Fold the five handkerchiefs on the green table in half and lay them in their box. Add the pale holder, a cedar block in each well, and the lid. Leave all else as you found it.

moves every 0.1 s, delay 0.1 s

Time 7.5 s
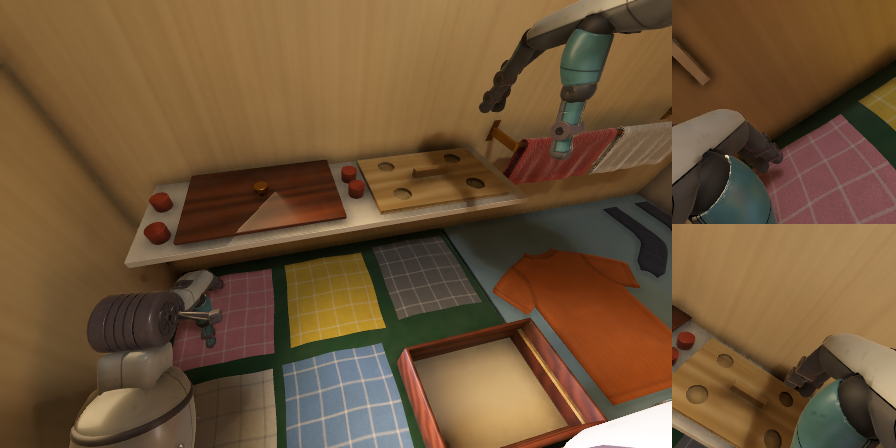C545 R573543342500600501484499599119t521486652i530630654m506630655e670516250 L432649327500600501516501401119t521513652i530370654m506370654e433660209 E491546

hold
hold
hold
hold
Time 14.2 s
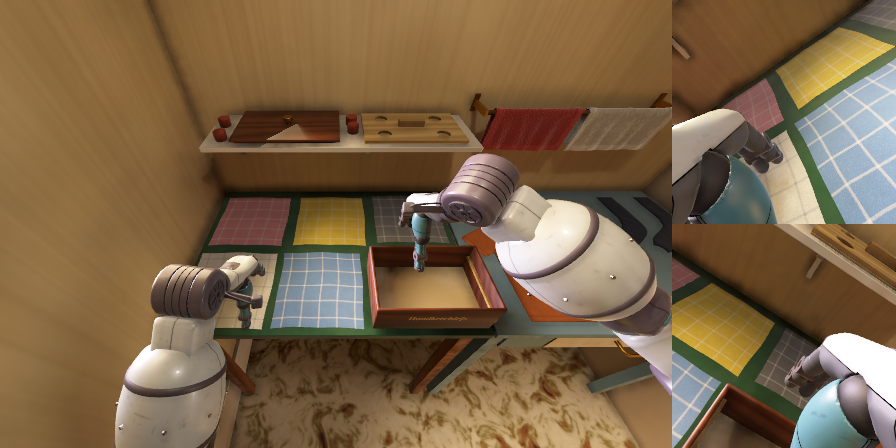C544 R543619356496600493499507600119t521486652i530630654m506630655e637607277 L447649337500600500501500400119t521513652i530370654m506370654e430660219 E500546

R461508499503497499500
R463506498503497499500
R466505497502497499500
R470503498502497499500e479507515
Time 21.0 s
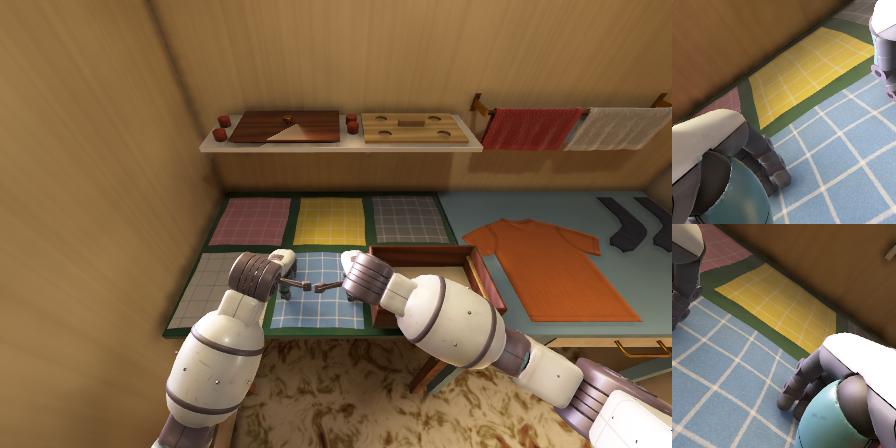C544 R511666355500600502500498600052t522522653i530594654m506594654e613631275 L466666355500600502500502400052t522479653i530406654m506406654e422658233 E500546

hold
hold
hold
R500502500501500500500t500503500i500497500m500497500 Lt500497500i500503500m500503500
Rt500505500m500498500 Lt500494499m500502500
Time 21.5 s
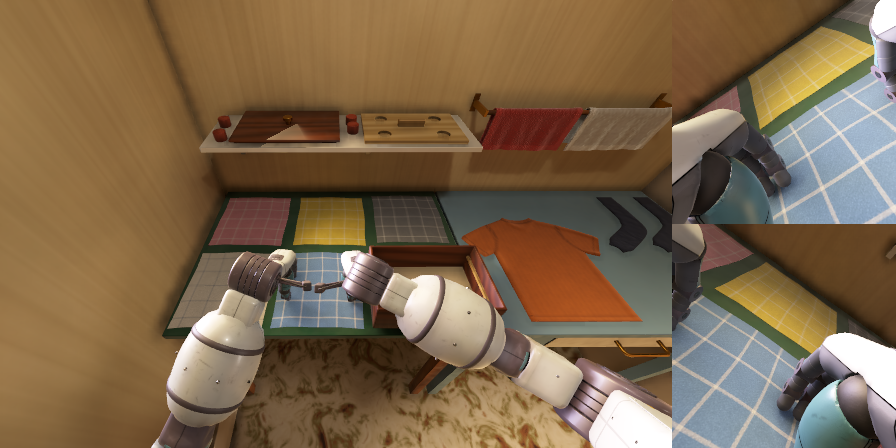C544 R511666355500600501500499600051t522522653i530594654m506594654e613631275 L466666356500600501500501400052t521478653i530406654m506406654e422658233 E500546

Rt500501500i500499500m500499500 Lt501485498i500509499m500504499
Rt500502500i500499500m500499500 L500503501t502476495i500513497m500507498
Rt501511499i500494499m500496499 Lt502480496i500512498
Rt501519497i500488498m500493498 Lt499510502i500494501m500498501
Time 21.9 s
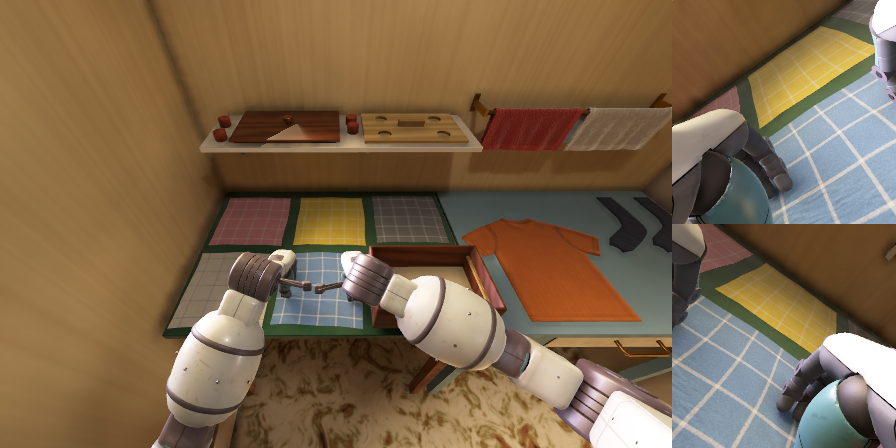C544 R511666355500600502500498600048t521523653i530592654m506592654e613631275 L466666356500600501500501400033t522466651i530415653m506411653e422658233 E500546

Lm500495502
Rt500494501i500505501m500503501 Li500488502m500494502
Rt499484503 Lt499512502i500496501m500498501
Rt499482503i500509502 Lt500510501
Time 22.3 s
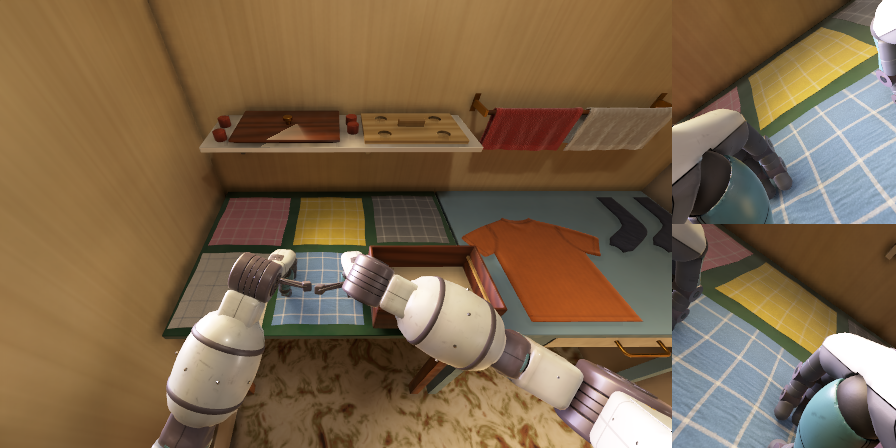C544 R511666355500600502500498600025t522539651i530582653m506587653e613631274 L466666356500600502500502400040t521470653i530410654m506409654e422658233 E500546

Rt499490502i500500501m500498501 Lt500502501i500503500m500504500
R500502500m500497500 Lt500497500i500502500m500501500
Lt501490499i500505499m500503499
Rt500497501 Lt501484497i500508499m500504499
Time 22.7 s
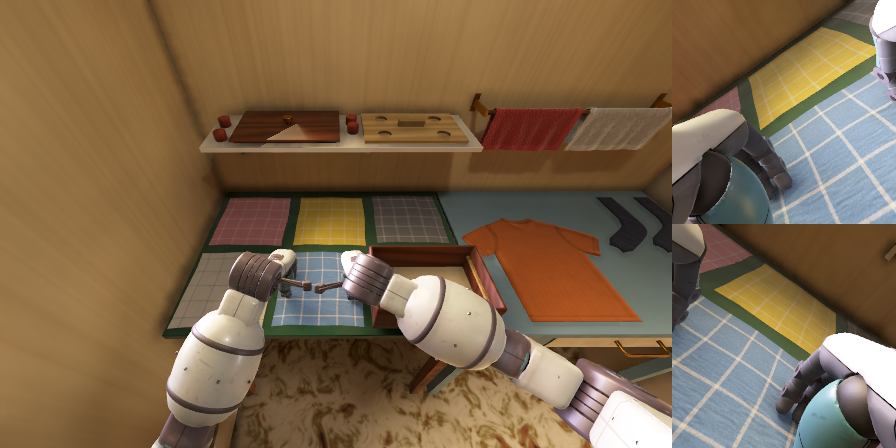C544 R511666355500600502500498600042t521526654i530589655m506589655e613631275 L466666356500600502500502400041t521472653i530410655m506410655e422658233 E500546

Rt500504500i500496500m500496500 Lt502477494i500513497m500507498
Rt500507499i500495499m500498500 Lt502478494i500513497m500507498
Rt501517497i500489498m500495499 Lt501487497m500506499
Rt502524494i500486496m500493498 Lt498518505i500493503m500499502
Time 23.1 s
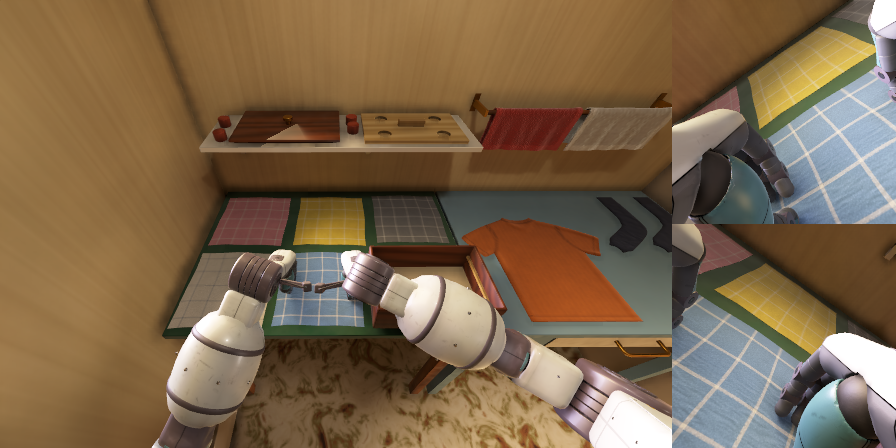C544 R511666355500600502500498600038t521527654i530585655m506586654e613631275 L466666356500600502500502400010t523450648i530423652m506416653e422658233 E500546

Rt502517496i500490498m500494499
Rt499491502i500507502m500502501 Lm500496503
Lt499511502i500494501
Ri500510502 Lt500509501m500498501
